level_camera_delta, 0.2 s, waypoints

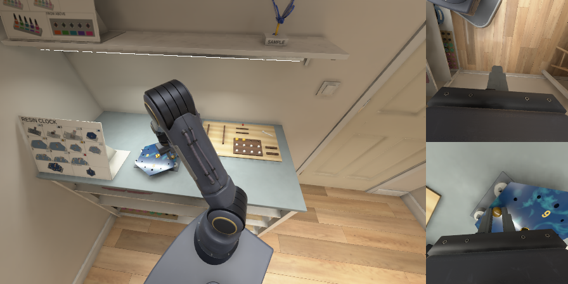R -223 636 458, 0 100 0, -79 0 -62, 19. L -386 435 -266, 0 100 1, -13 1 -99, 0. Base. Head -54 49. Camera 686, 0 75 66, 100 0 0

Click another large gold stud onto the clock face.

R500497500500500500481 L499500501500500500500 B500500500 E501500
